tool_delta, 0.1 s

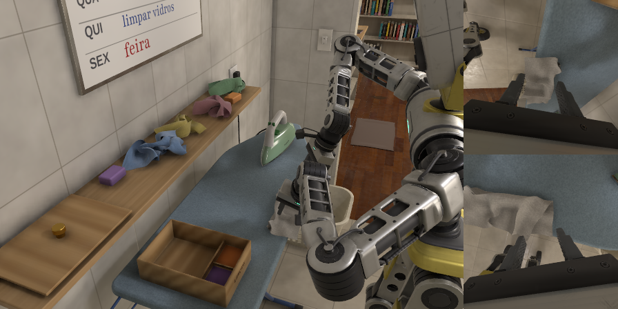R 228 683 1037, -35 93 7, -9 -11 99, 56. L 155 685 841, -12 91 40, -89 -28 37, 56. Base. Camera 1653, -1 50 87, 100 2 0

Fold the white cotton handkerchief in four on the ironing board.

R495496501500507484500 L501496501496499502500
